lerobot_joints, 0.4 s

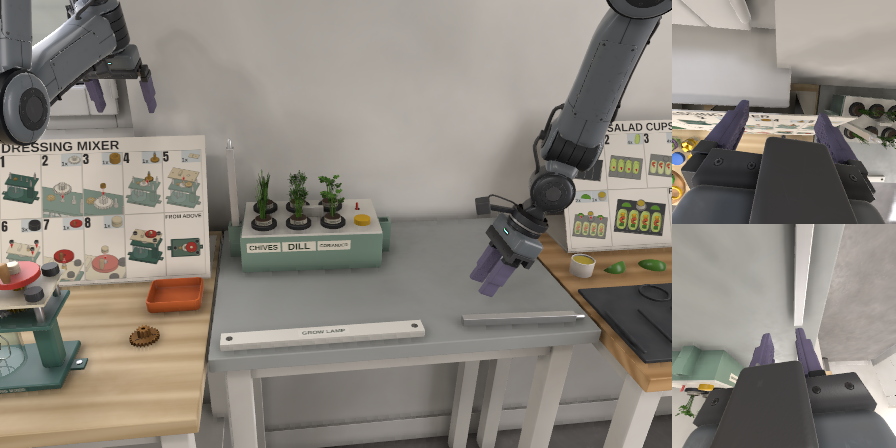R joints -29 64 -35 80 -29 11 152, 91 -434 76, 1 43 -90, -98 -17 -9, 33. L joints -21 6 -6 132 35 -91 -27, 357 270 332, 34 0 -94, 0 -100 0, 94. Torso joints 708. Base. Camera -758 -154 617, 89 -1 -45, 0 -100 1
{"right_j1.pos": -28.8, "right_j2.pos": 63.8, "right_j3.pos": -35.3, "right_j4.pos": 80.2, "right_j5.pos": -28.8, "right_j6.pos": 10.5, "right_j7.pos": 151.9, "right_grip.pos": 35, "left_j1.pos": -21.1, "left_j2.pos": 6.1, "left_j3.pos": -6.4, "left_j4.pos": 132.1, "left_j5.pos": 35.4, "left_j6.pos": -90.8, "left_j7.pos": -26.8, "left_grip.pos": 100, "t1.pos": 707.7, "forward.pos": 0.0, "left.pos": 0.0, "turn_left.pos": 0.0}

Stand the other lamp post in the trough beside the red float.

{"right_j1.pos": -19.7, "right_j2.pos": 59.7, "right_j3.pos": -39.5, "right_j4.pos": 60.8, "right_j5.pos": -39.4, "right_j6.pos": 24.1, "right_j7.pos": 147.8, "right_grip.pos": 35, "left_j1.pos": -21.2, "left_j2.pos": 6.2, "left_j3.pos": -6.4, "left_j4.pos": 132.1, "left_j5.pos": 35.4, "left_j6.pos": -90.8, "left_j7.pos": -26.8, "left_grip.pos": 100, "t1.pos": 707.8, "forward.pos": 0.0, "left.pos": -0.1, "turn_left.pos": 0.0}
